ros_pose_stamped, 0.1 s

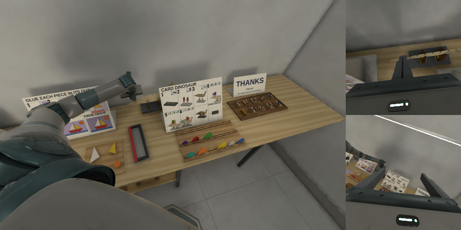R 396 -360 646, 50 86 -7, 85 -48 21, 128. L 616 593 134, 36 35 -87, 70 -71 1, 2. Base. Head 27 49. Camera 123 36 775, 58 30 -76, 46 -89 0
right_pose: {position: {x: 0.3961, y: -0.3598, z: 0.6464}, orientation: {x: -0.592, y: -0.430, z: -0.623, w: 0.276}}
right_gripper: {position: 0.1280}
left_pose: {position: {x: 0.6156, y: 0.5933, z: 0.1339}, orientation: {x: -0.892, y: -0.369, z: -0.241, w: 0.096}}
left_gripper: {position: 0.0023}
base: {forward: 0.0000, left: 0.0000, turn_left: 0.000}
head: {pan: 0.478, tilt: 0.862}

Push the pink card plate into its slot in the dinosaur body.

right_pose: {position: {x: 0.3962, y: -0.3596, z: 0.6465}, orientation: {x: -0.592, y: -0.430, z: -0.624, w: 0.275}}
left_pose: {position: {x: 0.6153, y: 0.5938, z: 0.1218}, orientation: {x: -0.893, y: -0.369, z: -0.241, w: 0.097}}
left_gripper: {position: 0.0000}
base: {forward: 0.0001, left: 0.0001, turn_left: 0.000}
